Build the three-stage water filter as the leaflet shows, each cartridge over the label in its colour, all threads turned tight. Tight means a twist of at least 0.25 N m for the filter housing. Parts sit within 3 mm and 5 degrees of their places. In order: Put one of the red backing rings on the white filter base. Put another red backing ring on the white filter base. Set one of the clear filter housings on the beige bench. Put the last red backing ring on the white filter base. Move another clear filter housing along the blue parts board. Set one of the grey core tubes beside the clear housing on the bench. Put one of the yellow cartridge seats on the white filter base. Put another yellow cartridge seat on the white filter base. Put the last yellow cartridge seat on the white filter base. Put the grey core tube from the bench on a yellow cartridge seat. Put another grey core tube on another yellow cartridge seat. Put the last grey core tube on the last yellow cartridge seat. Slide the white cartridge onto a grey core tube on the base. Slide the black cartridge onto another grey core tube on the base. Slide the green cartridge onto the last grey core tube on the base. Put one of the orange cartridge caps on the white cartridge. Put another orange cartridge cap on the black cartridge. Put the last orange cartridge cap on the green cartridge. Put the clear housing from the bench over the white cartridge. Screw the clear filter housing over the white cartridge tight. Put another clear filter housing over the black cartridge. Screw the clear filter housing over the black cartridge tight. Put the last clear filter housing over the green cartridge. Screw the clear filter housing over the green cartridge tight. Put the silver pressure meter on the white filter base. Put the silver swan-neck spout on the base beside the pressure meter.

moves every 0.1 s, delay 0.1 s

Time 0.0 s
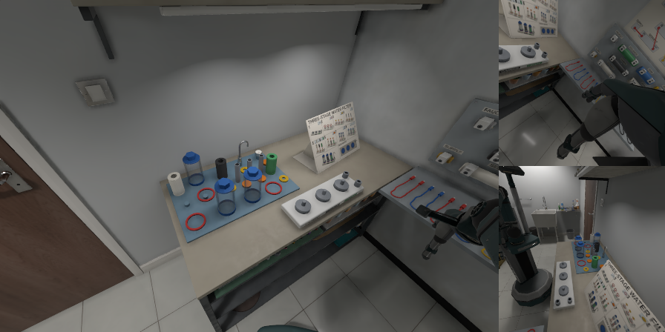C540 R619616313500600500575500566096t515488623i521606624m504606625e538536235 E514540

hold
R500498500
R500494500e500494500
R500488500e500487500
R500482500e500481500
R500478500e500479500
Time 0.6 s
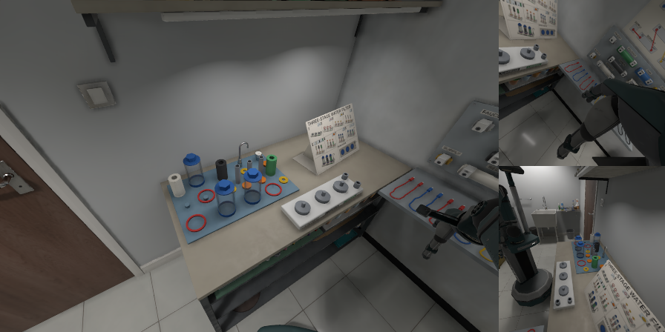C540 R619616313500600501575500566096t515488623i521606624m504606625e537536235 E514540

R500473500e499478499
R500473500e499478499
R500476500e500478500
R500479500e500478500
R500479500e500478500
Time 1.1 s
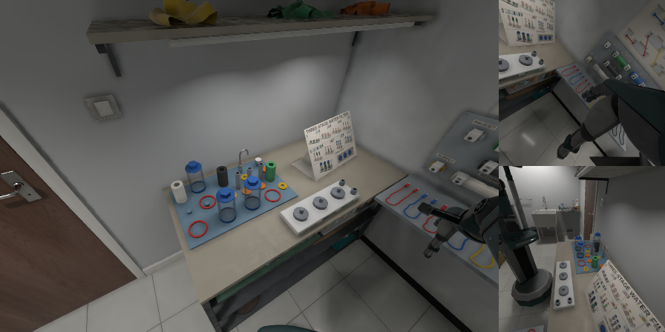C540 R619614313500600500575500566096t515488623i521606624m504606625e537536235 E514540

R500479500e500478500
R500478500e500478500
R500478500e500478500
R501479500e500478500
R500478500e500479500
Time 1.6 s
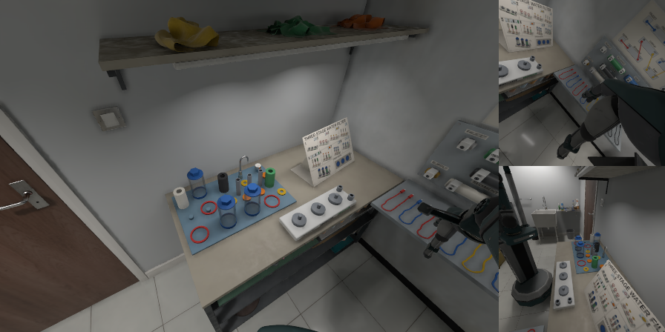C540 R619614313500600501575500566096t515488623i521606624m504606625e537536235 E514540

R500479500e500479500
R500480500e500479500
R500481500e500479500
R500480500e500479500
R500481500e501479501
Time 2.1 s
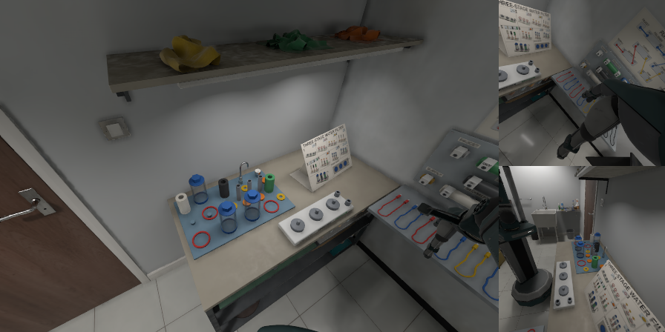C540 R619615313500600500575500566096t515488623i521606624m504606625e537536235 E514540

R500486500e502479502
R500492500e501487501
hold
hold
hold
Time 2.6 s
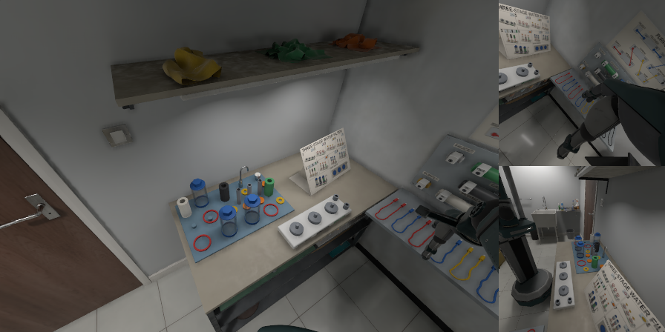C540 R619616313500600500575500566096t515488623i521606624m504606625e538536235 E514540

hold
hold
R500500500 B500500504
B500500516
B500500527
B500500526
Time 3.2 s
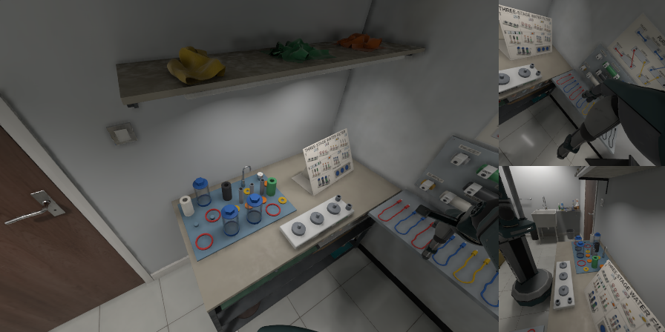C540 R619616313499600501575500566096t515488623i521606624m504606625e538536235 E514540

B502500514
B511500503
B526500498
B539500498
B542500499
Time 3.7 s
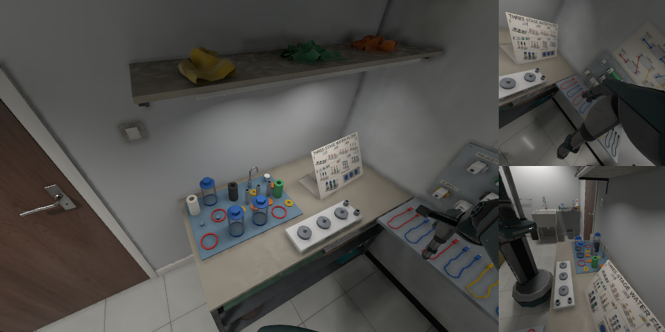C540 R619616313500600501575500566096t515488623i521606624m504606625e538536236 E514540

B535500499
B519500500
B507500505
B503500517
B507500533
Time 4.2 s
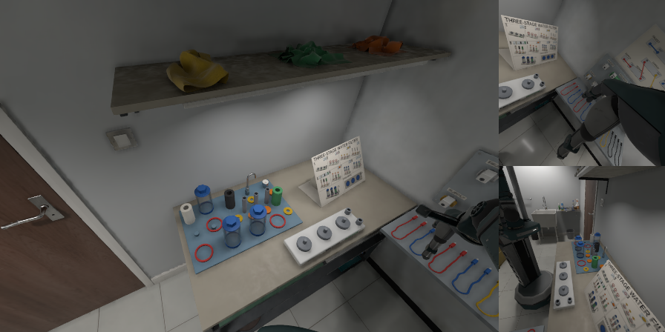C540 R619616314500600501575500566096t515488623i521606624m504606625e538536236 E514540

B512500549
R500500502 B516501561
B518501569
B519501572
B518501572
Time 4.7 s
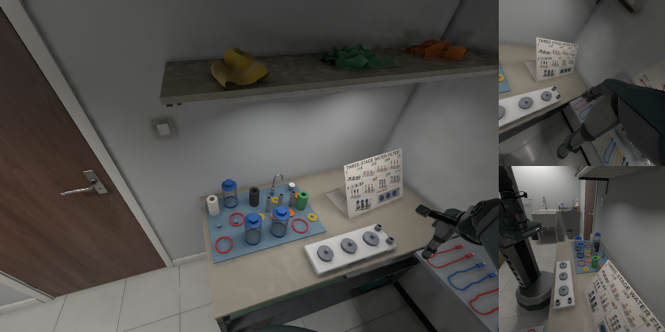C540 R619616314499600501575500566096t515488623i521606624m504606625e538536235 E514540

B517501570
R499500500 B516501563
B514501552
B510500539
R501500499 B506500524
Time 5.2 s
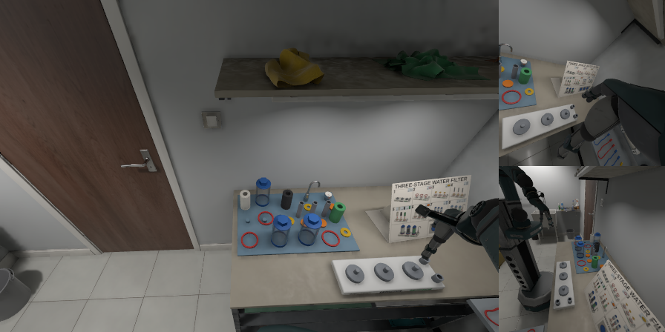C540 R619616313499600500575500566096t515488623i521606624m504606625e538536235 E514540

hold
hold
hold
hold
hold
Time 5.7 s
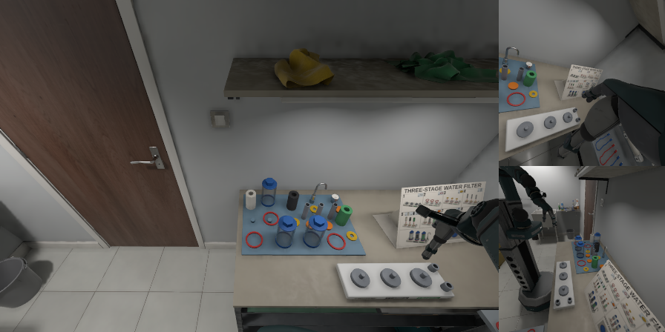C540 R619616313500600500575500566096t515488623i521606624m504606625e538536235 E514540

E496502
E476509
E446519
E420528
E412531
